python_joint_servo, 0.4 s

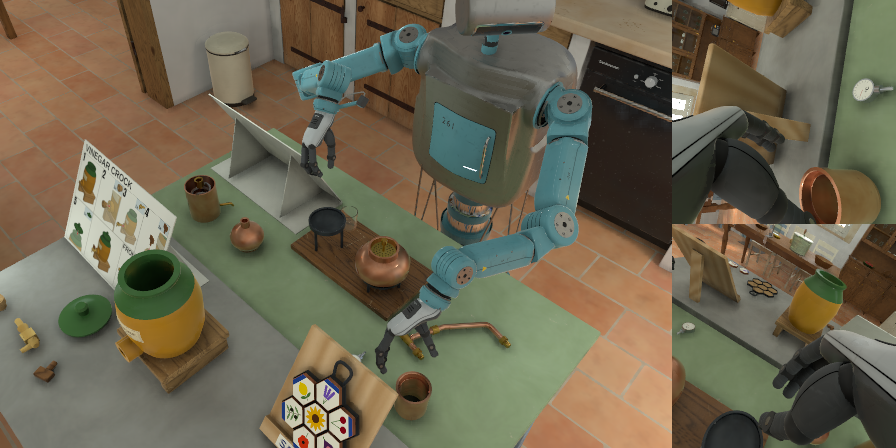R joints 71 42 -43 120 55 -93 63, 522 -152 281, 0 26 -96, 100 1 1, 28, tips 15 25 124, 22 69 125, 4 68 125. L joints 70 28 -44 62 37 -60 -17, 724 302 145, 21 36 -91, -87 50 0, 96, tips 15 11 123, 21 -104 125, 4 -105 125. Torso joints 254. Base. Camera 1290 645 1184, -51 -50 -71, -70 71 0
right.servo_j([1.240, 0.727, -0.754, 2.096, 0.953, -1.625, 1.095])
right.gripper.move(0.028)
right.move_thumb(0.015, 0.025, 0.124)
right.move_index(0.022, 0.069, 0.125)
right.move_middle(0.004, 0.068, 0.125)
left.servo_j([1.220, 0.486, -0.772, 1.075, 0.652, -1.042, -0.294])
left.gripper.move(0.096)
left.move_thumb(0.015, 0.011, 0.123)
left.move_index(0.021, -0.104, 0.125)
left.move_middle(0.004, -0.105, 0.125)
torso.move(0.254)
base.move(0.000, 0.000, 0.000)

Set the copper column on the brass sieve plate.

left.servo_j([1.187, 0.465, -0.769, 0.959, 0.663, -0.927, -0.355])
left.gripper.move(0.093)
left.move_thumb(0.015, 0.007, 0.124)
left.move_index(0.021, -0.101, 0.125)
left.move_middle(0.004, -0.101, 0.125)
